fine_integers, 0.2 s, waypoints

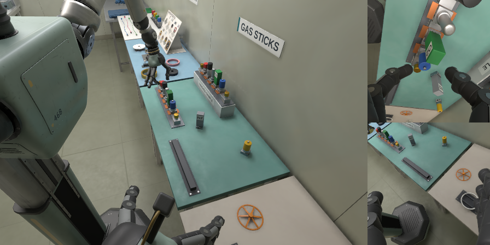R 422 -274 462, 25 78 -58, 91 -39 -13, 126, tips 0 -75 145, 23 74 147, 0 74 147, -23 74 147. L 294 587 209, 23 -15 -96, 76 64 8, 44, tips 0 32 145, 23 -97 134, 0 -30 147, -23 -97 134. Base. Camera 450 -426 798, -3 75 -67, 100 4 0
42220,-27367,46181,-20116,-12366,-9254,12610,0,-7530,14509,2303,7363,14674,0,7363,14674,-2303,7363,14674,29445,58660,20892,12271,25858,-558,4422,0,3205,14473,2303,-9715,13401,0,-2987,14657,-2303,-9667,13431,0,0,0

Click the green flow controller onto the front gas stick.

42150,-27319,46245,-20139,-12376,-9245,12610,0,-7528,14510,2303,7360,14675,0,7360,14675,-2303,7360,14675,25679,59725,21191,7574,27065,1689,4472,0,3240,14428,2303,-10042,13061,0,-2991,14632,-2303,-9922,13268,-7,10,-2
